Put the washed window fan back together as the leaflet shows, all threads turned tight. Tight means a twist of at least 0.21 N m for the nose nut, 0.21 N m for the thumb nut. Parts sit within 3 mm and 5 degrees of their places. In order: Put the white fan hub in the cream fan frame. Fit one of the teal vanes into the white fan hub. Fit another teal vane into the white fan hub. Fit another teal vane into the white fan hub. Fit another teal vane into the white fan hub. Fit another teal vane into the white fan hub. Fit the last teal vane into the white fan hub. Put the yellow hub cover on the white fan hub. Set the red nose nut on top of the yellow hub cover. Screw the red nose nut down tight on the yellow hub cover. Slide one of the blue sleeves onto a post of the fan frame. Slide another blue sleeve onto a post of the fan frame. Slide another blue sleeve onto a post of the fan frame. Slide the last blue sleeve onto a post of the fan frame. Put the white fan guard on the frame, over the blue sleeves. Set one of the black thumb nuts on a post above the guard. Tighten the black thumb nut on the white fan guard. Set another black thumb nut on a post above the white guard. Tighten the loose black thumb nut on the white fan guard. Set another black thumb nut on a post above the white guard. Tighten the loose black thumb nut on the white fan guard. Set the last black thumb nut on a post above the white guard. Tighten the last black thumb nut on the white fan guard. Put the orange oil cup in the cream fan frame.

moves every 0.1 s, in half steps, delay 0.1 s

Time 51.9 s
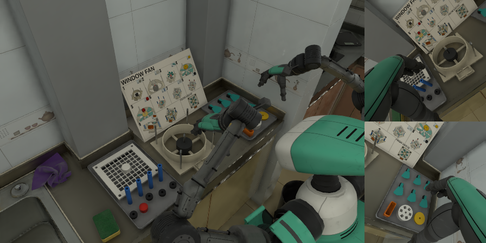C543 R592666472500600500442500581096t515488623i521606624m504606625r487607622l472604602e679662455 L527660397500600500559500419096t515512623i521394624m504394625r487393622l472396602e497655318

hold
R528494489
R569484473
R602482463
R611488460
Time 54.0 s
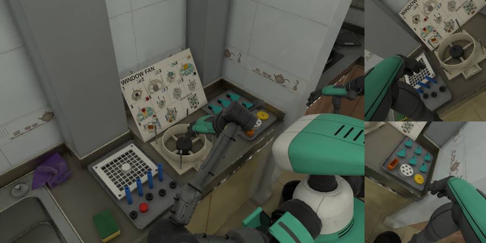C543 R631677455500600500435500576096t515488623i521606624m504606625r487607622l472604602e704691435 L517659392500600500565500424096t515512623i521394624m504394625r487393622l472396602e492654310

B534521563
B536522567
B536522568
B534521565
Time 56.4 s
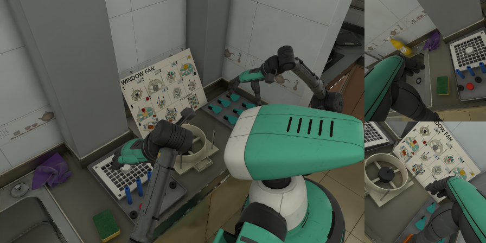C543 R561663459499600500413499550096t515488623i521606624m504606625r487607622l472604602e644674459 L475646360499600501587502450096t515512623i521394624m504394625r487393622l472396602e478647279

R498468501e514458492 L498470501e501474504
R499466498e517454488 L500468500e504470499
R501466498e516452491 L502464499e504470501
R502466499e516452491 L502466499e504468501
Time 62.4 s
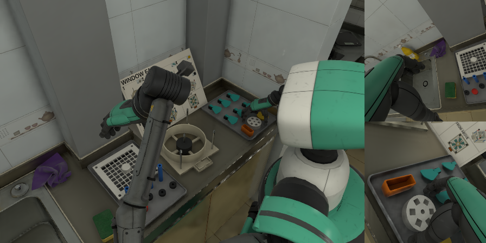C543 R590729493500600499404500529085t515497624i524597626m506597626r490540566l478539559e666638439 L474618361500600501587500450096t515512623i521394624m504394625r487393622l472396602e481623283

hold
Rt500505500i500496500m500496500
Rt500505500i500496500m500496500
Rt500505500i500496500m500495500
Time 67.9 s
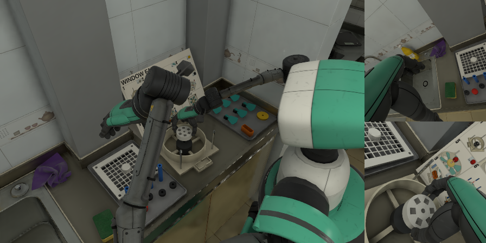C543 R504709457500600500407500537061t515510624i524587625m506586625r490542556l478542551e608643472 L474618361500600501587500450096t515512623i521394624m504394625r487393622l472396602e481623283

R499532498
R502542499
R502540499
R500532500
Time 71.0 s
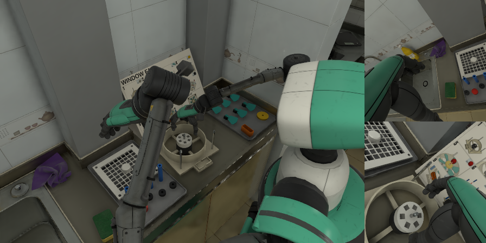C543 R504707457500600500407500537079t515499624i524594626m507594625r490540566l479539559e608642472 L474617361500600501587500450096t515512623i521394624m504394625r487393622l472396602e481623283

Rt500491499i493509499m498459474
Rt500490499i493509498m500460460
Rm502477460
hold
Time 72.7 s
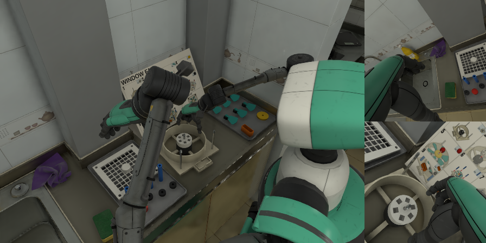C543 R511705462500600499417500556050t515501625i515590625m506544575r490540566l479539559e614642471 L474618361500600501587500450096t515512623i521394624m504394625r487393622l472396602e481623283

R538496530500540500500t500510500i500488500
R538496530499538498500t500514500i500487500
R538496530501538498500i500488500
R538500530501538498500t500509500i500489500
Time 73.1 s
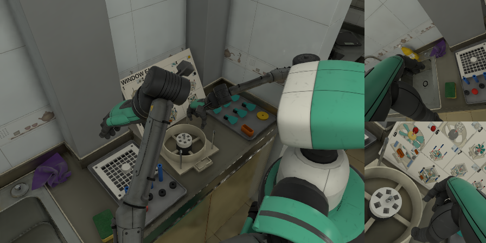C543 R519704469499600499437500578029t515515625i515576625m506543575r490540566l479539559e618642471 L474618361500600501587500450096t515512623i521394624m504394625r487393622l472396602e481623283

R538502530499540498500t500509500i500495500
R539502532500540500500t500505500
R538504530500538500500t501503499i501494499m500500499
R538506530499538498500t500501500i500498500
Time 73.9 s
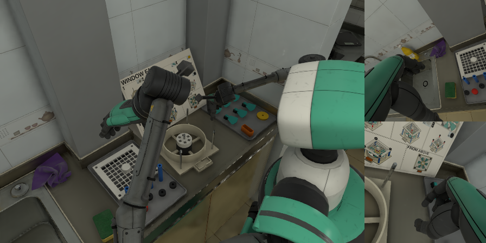C543 R536706482500600500489500599009t515529624i516564625m506543573r490540565l478539559e622642470 L474618361500600501587500450096t515512623i521394624m504394625r487393622l472396602e481623283

R538512528499538498500t500498501i499502501m500500501r500500501l500500501
R538514528499538498500
R536516529499538498500e498496501
R536516529500540500500i500501500
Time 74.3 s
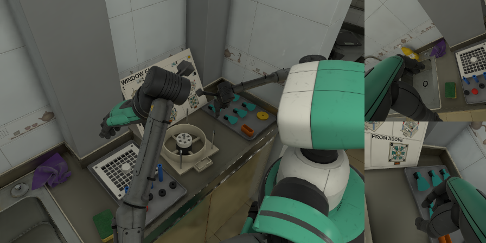C543 R543708487500600499515501599011t515528624i515565626m506543574r490540566l479539560e623642470 L474618361500600501587500450096t515512623i521394624m504394625r487393622l472396602e481623283

R536516529500540500500
R536520529499538498500
R535520527499538498500
R535520527502538499500
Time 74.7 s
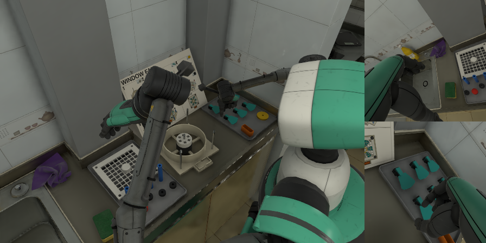C543 R552713494500600499545501589012t515527625i515566626m506543574r490540566l478539560e622642470 L474618361500600501587500450096t515512623i521394624m504394625r487393622l472396602e481623283

R535520527502540499500
R533522528499540498500
R530522524499536498500
R519518515500522500500
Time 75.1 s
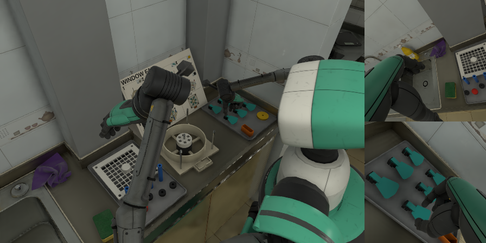C543 R558717499500600500567500575012t515527625i515566626m506543574r490540566l478539560e622643470 L474618361500600501587500450096t515512623i521394624m504394625r487393622l472396602e481623283

R508512506
hold
hold
R499500498
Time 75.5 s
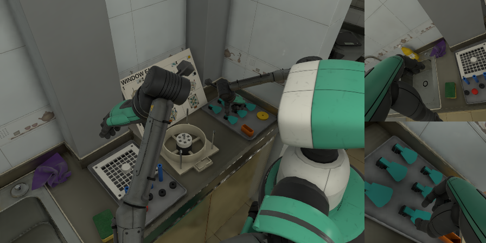C543 R561720501500600500574500568012t515527625i515566626m506543574r490540566l478539560e621644470 L474618361500600501587500450096t515512623i521394624m504394625r487393622l472396602e481623283

hold
R498500501
R491506511500502500500
R483514520
R484526517
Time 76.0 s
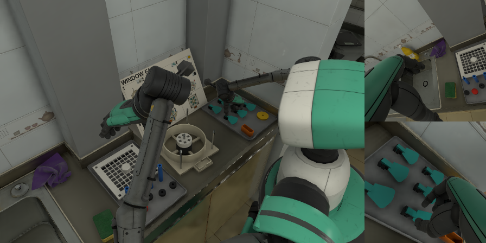C543 R560721502500600500574500567012t515527625i515566626m506543574r490540566l478539560e620644470 L474617361500600501587500450096t515512623i521394624m504394625r487393622l472396602e481623283

R490532509
R497530503
R498520501
R500510500e492496502
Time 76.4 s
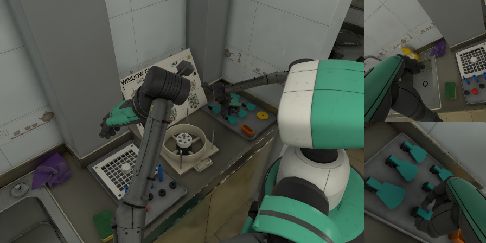C543 R557727504500600500574500567012t515527625i515566626m506543574r490540566l478539560e615647471 L474618361500600501587500450096t515512623i521394624m504394625r487393622l472396602e481623283

hold
hold
Rt500504500i500497500
Rt500507500i500495500
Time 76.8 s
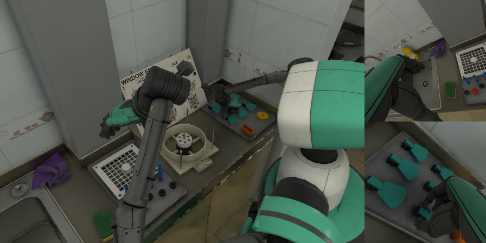C543 R557728504500600500574500567012t515527625i515566626m506543574r490540566l478539560e615646471 L474618361500600501587500450096t515512623i521394624m504394625r487393622l472396602e481623283

Ri500494500
Rt500506500i501494500
Rt500506500i500499500
Rt500504498i501495498r500500499
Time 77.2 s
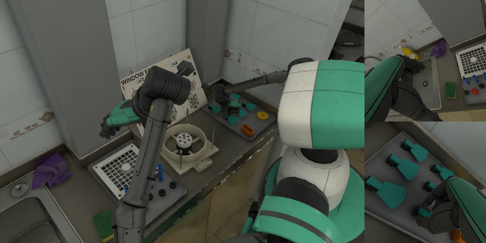C543 R558727504500600500574500567003t515534625i516562626m506543574r490540566l478539560e615646471 L474617361500600501587500450096t515512623i521394624m504394625r487393622l472396602e481623283

Rt501508497i501491497m500500497r500500497l501500498
Ri501490497
Rm500500497r500500497l501500497
Rm500500497r500500497
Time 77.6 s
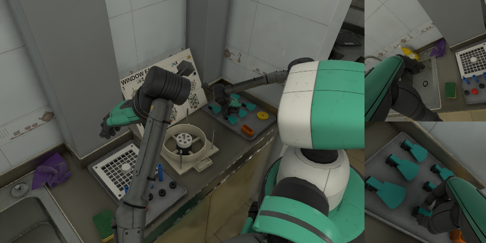C543 R558727504500600500574500567001t515536624i516560625m506543572r490540563l479539558e615646471 L474618361500600501587500450096t515512623i521394624m504394625r487393622l472396602e481623283

Rm500500497r500500497l500500498
Rm500500497r500500497l500500498
hold
R499498498m500500497r500501498l500501498
R500478500
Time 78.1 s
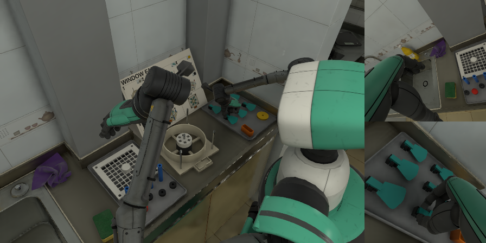C543 R558727504500600500574500567001t515536624i516560625m506544568r490540560l479540555e615646471 L474618361500600501587500450096t515512623i521394624m504394625r487393622l472396602e481623283

R498458499500498500500
R489454491500486500500t500508498i501491498m500501498r499501499l500501498
R477462480499472498500
R462466465499464498500m500501498r500501498l500501498
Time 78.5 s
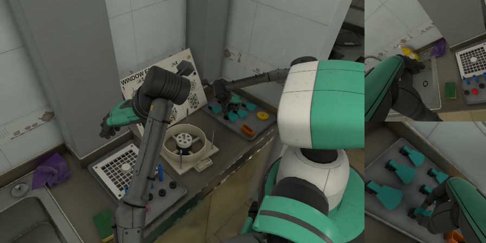C543 R556720503500600500569500572001t515535624i516559626m506544565r490541558l478541553e618644471 L474618361500600501587500450096t515512623i521394624m504394625r487393622l472396602e481623283

R451466454498462499500
R453470456498462499500
R460474464499462498500t501509497m500500499r500501499
R462478465499464498500
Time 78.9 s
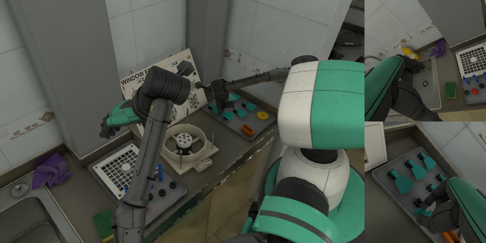C543 R548714495502600499550500587001t515535624i516559626m506545564r490542557l478542551e616643471 L474618361500600501587500450096t515512623i521394624m504394625r487393622l472396602e481623283

R459478462499464498500
R457480461499464498500
R456480459499462498500
R456484459498462499500
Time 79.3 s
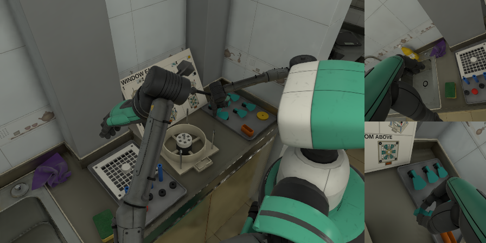C543 R539709487504600499525500597001t515536624i516559626m506545563r490543556l478542551e614643471 L474617361500600501587500450096t515512623i521394624m504394625r487393622l472396602e481623283

R456486459498464501500e480492502
R459490462500464500500
R464492465502464499500
R461494462499464498500
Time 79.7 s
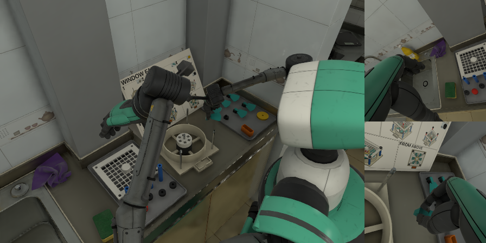C543 R529706478505600500494500600001t515536624i516559626m506545563r490543556l478542551e610642472 L474618361500600501587500450096t515512623i521394624m504394625r487393622l472396602e481623283

R453494456499464498500
R448492451500462500500
R447492449502462499500
R447496449501464498500t502508498
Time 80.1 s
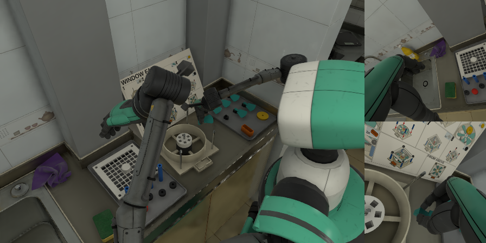C543 R519705469506600502467500595001t515536624i516559626m506545563r490543556l478542551e603643472 L474618361500600501587500450096t515512623i521394624m504394625r487393622l472396602e481623283

R453502454499464498500
R467512468500464500500e485498498
R483522484500466500500
R494530493500478500500
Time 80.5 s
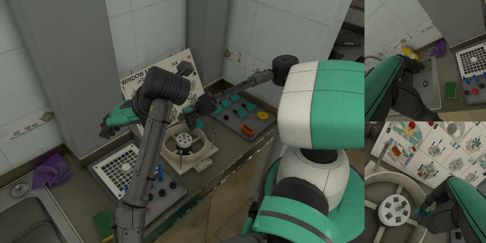C543 R510706461507600504446500584001t516535624i516559626m506545563r490543556l478542551e598643472 L473618361500600501587500450096t515512623i521394624m504394625r487393622l472396602e481623283

R501532498
R500520500
hold
hold
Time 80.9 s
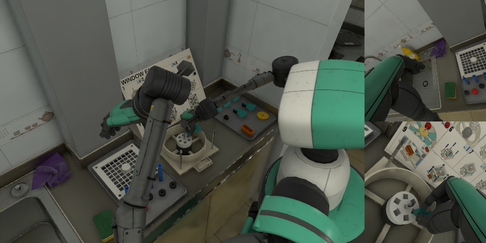C543 R509712460507600505438501579001t516535624i516559626m506545563r490543556l478542551e599645471 L474618361500600501587500450096t515512623i521394624m504394625r487393622l472396602e481623283

R502500499
hold
hold
R501502502506498505500
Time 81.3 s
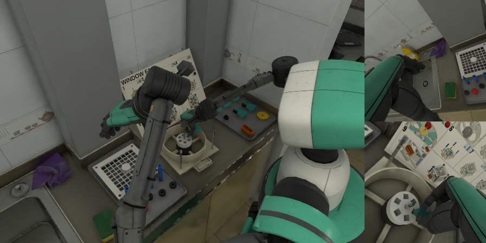C543 R509712460507600505439500579001t516535624i516559626m506545563r490543556l478542551e599645471 L474618361500600501587500450096t515512623i521394624m504394625r487393622l472396602e481623283

R500504500511498509500
R500506500
R500506500503500503500
R500510500
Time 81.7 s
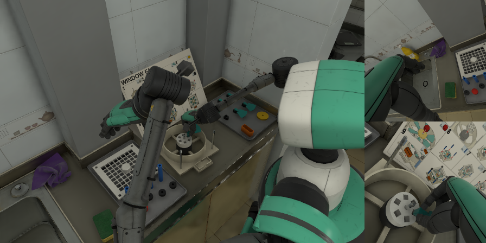C543 R509713461503599510438494578001t516535624i516559626m506545563r490543556l478542551e599646471 L474617361500600501587500450096t515512623i521394624m504394625r487393622l472396602e481623283

R499514498
hold
R500504500
hold
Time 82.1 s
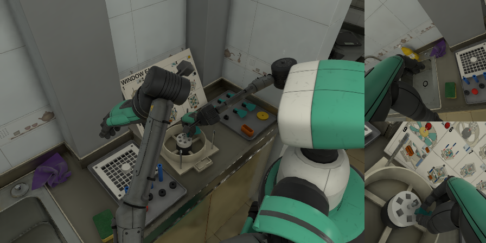C543 R509715461503599510438494578001t516535624i516559626m506545563r490543556l478542551e599647471 L474618361500600501587500450096t515512623i521394624m504394625r487393622l472396602e481623283

hold
R500500500
R502502499500502500500
R503502497500514500500
R503502495500528500500
R502500493500536500500
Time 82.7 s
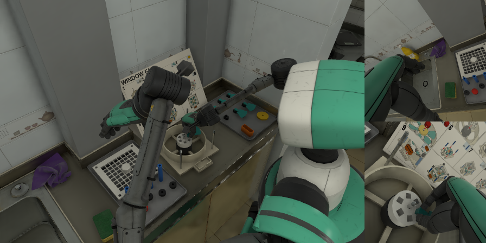C543 R510716460503599510443494582001t516535624i516559626m506545563r490543556l478542551e596648471 L474618361500600501587500450096t515512623i521394624m504394625r487393622l472396602e481623283

R504500493499536498500e460504493
R504500493499536498500
R502500493500536500500
R502500493500536500500
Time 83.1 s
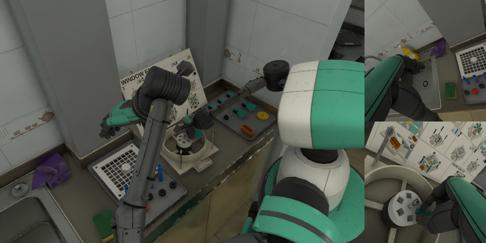C543 R510716459505599509464494593001t516535624i516559626m506545563r490543556l478542551e591649470 L474618361500600501587500450096t515512623i521394624m504394625r487393622l472396602e481623283

R502500493499536498500
R502498493501536498500t500508498
R502498493501536498500
R500500494499536498500e467508487
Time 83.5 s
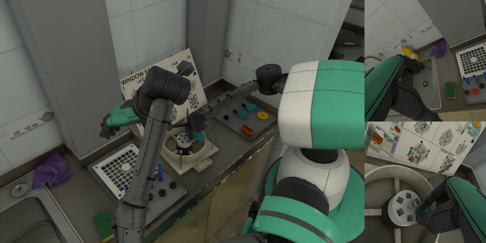C543 R511716457508599507493493600001t516535625i516559626m506545563r490543556l478542551e582652467 L474618361500600501587500450096t515512623i521394624m504394625r487393622l472396602e481623283

R500500492500536500500
R500500492500536500500e467500487
R500502492499536498500e467490487
R500500492499536498500e467486487
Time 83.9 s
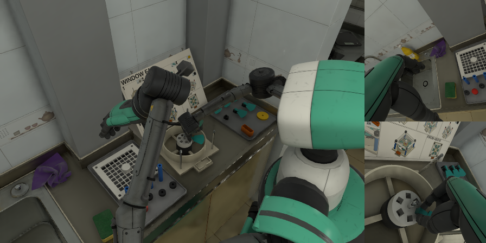C543 R511716456509599505517494598001t516535625i516559626m506545563r490543556l478542551e577653465 L474618361500600501587500450096t515512623i521394624m504394625r487393622l472396602e481623283

R500500494500534500500t500506498i501494498e471488488
R501500496500520500500t500502499i500498499
Rt500499500i500501500
Rt500499500
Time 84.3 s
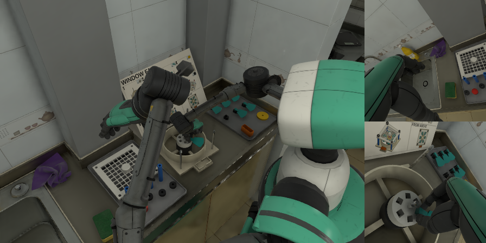C543 R510716454510599503538493592002t515534625i516559626m506545563r490543556l478542551e571651462 L473618361500600501587500450096t515512623i521394624m504394625r487393622l472396602e481623283

R500500500500500500500t500498500i500502500
R500500500t500498500i500503500
Rt500494500i499506500m500500502r500499501l500499501
Ri499504500m500501504r500498504l500498504
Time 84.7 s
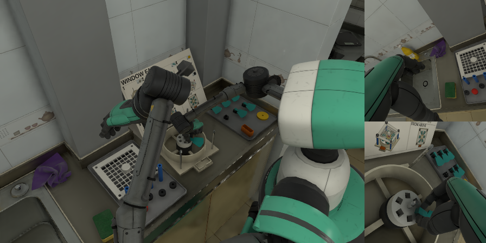C543 R510716454510599503538493592005t516533625i516561626m506545563r490543556l478542551e571651462 L474618361500600501587500450096t515512623i521394624m504394625r487393622l472396602e481623283

Rt499494500m500499506r500499503l500499503
Rm500499503r500499507l501498503
Rm500498505l501499504
Rm500499505l501499504
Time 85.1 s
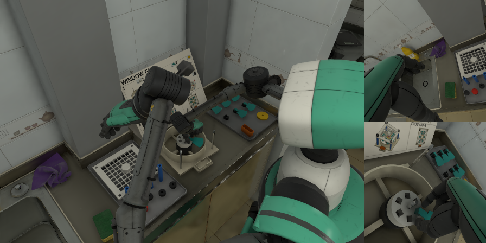C543 R510716454510599503538493592012t515527624i515565626m506544568r490541561l478540555e571651462 L474618361500600501587500450096t515512623i521394624m504394625r487393622l472396602e481623283

Rt500500499m500500505r500500502
Rt500501500m500500502l500500502
Rt500502500m500501501r500500501
R500496500
R500480500e497480503
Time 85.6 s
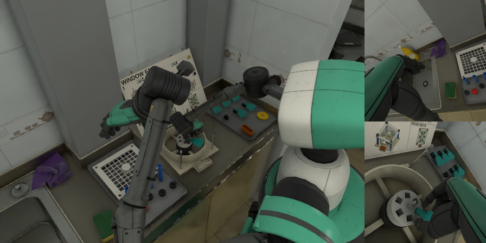C543 R510716454510599503538493592011t515528624i515565626m507543573r490540566l479539559e571651462 L474618361500600501587500450096t515512623i521394624m504394625r487393622l472396602e481623283

R502464508500502500500t500499500i500501500e500460508
R512462540500508500500t500499500e515446516
R523470577499514502500e534442521
R528480594499516504500e544458522
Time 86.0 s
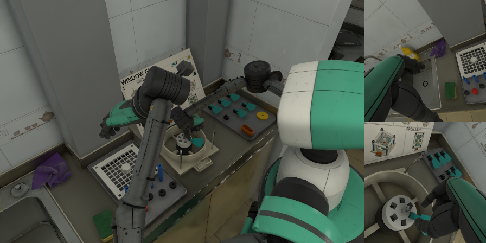C543 R512709460510599502542494591012t515527624i515566626m507544574r490540566l479539560e574641465 L473618360500600501587500450096t515512623i521394624m504394625r487393622l472396602e481623283

R528484594499516504500e550478520
R532492593499516504500e549494519
R535494596499516504500e546496515
R539500595501516504500e541498513
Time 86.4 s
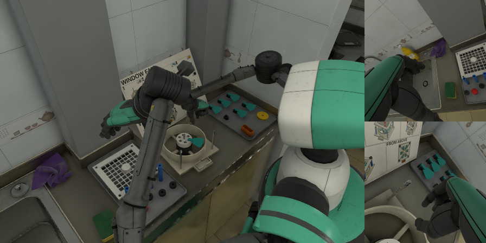C543 R519707480507600500553496585012t515527624i515566626m507544574r490540566l479539560e584638469 L474618361500600501587500450096t515512623i521394624m504394625r487393622l472396602e481623283

R541504594501516504500
R547512592501516504500
R550518589501518504500
R553526584501518504500
